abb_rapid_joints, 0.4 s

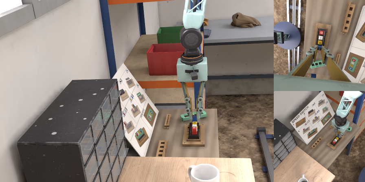R joints -5 37 133 -1 10 -84, 577 51 87, 0 0 -100, 100 0 0, 17. Torso joints 160. Camera 501 1430 804, 20 -90 -39, -98 -18 -10
MoveAbsJ [-5.4,36.8,133.3,-0.7,10.1,-84.0], vmax, fine, tool0;
g_MoveTo 16.6;
Set_torso [159.5];

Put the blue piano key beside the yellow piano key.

MoveAbsJ [-5.3,37.1,133.4,-0.6,9.8,-84.2], vmax, fine, tool0;
g_MoveTo 7.9;
